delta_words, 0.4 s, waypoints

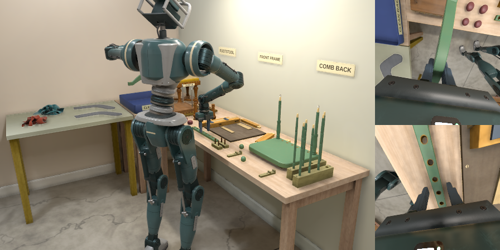R 90 730 2108, 0 100 -1, 89 0 45, 44. L -295 420 2457, 1 100 0, 38 0 -93, 19. Base. Camera 765, -1 31 95, 100 3 0

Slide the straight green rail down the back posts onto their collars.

R left 1 down 19 near 2 L right 0 close 19 B500500500
